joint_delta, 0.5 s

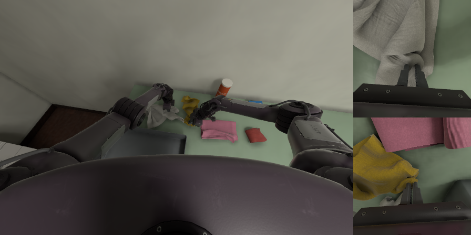R joints 58 35 -99 76 -39 -2 40, 473 -97 37, 7 39 -92, -99 10 -3, 3. L joints 54 -10 -26 6 -28 -55 -51, 590 57 21, 0 -1 -100, 99 -15 1, 14. Torso joints 871. Base. Head 0 62. Camera 115 -3 783, 47 0 -88, 0 -100 0

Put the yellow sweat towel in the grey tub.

R500504499506498497500498 L430589461716255473734531 T499
